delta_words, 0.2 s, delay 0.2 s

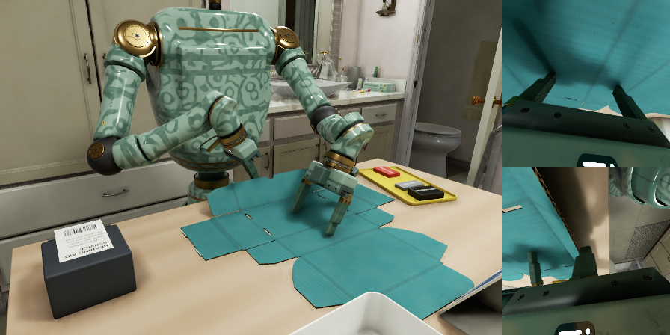R 10 314 826, 41 88 23, -51 2 86, 0. L 137 354 673, -41 88 -24, 51 0 -86, 107. Base. Camera 372, 0 33 94, 100 0 0

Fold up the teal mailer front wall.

R right 18 up 16 near 42 tipaway 1 open 1 L left 1 down 9 away 1 tipaway 0 open 1 B500500500
